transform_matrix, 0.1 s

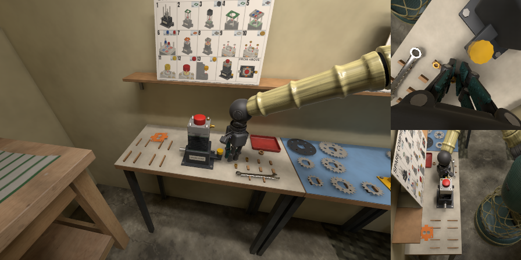R 627 -154 28, 1 1 -100, 94 34 1, 12. Camera 138 1 509, 82 2 -57, 2 -100 0
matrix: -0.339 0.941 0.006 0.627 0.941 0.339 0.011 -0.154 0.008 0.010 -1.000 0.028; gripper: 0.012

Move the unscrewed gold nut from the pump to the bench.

matrix: -0.341 0.940 0.008 0.627 0.940 0.341 0.012 -0.154 0.009 0.012 -1.000 0.024; gripper: 0.000
